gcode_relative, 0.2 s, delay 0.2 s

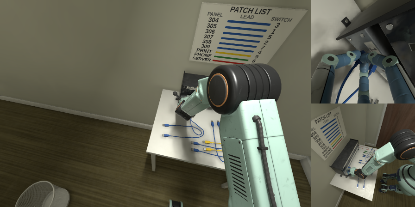R 618 147 88, 76 -8 -65, 20 -92 35, 4, tips 0 -13 146, 2 1 141, -11 9 146. Base. Camera 46 226 758, 61 13 -78, 21 -98 0

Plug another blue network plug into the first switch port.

G91 G1 X-5.0 Y-0.2 Z1.5 A0.0 B0.0 C0.0 S14.1
M100 (thumb) 0.0 -2.0 0.1
M100 (index) 1.9 0.9 0.7
M100 (middle) -1.5 0.2 0.2
